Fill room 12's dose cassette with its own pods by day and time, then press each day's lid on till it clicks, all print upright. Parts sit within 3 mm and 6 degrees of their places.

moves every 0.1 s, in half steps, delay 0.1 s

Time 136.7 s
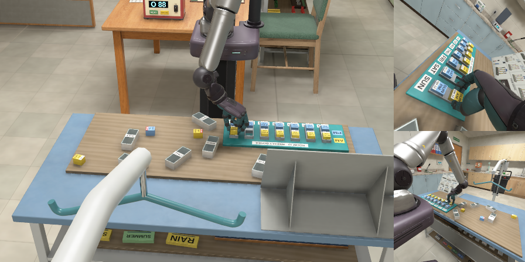C534 R534749628500600500599500485021t516527625i524563626m506564625r490543556l478542551e533622665

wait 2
Rt501511497i499494498m500496498
R500500502t500504499i500498499m500499499
Rt500499500i500501500m500501500
R500496502t500497500i500503500m500503500
R499486504t500495500i500505500m500505500
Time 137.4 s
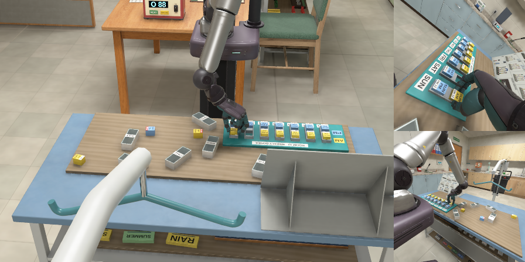C534 R534750628500600500599500485023t516526625i524564626m506565625r490543556l478542551e533623665

R497474503500502498500t500499500m500502500r500499502l500499501
R492460500t500495500i500508500m500506500r500498504l500498503
R484452496500506500500r500499503l501498505
R463450492500514500500i499504499r500499506e493474521
R440454486500522500500l500500503e484478515
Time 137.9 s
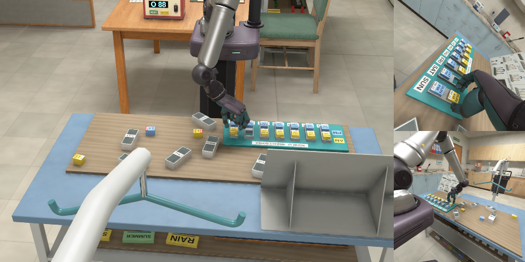C534 R534745628501600500599499484037t515521625i524573626m506572625r490541559l478540554e532620667

R408468479500534500500t500500499i500499500r500499505l500500502e469492503
R383482472500544500500l500500502e453504491
R364494465500550500500e442514483
R353498463500554500500r500500501e437522480
R347500461500556500500t500500501l501500501e435526479
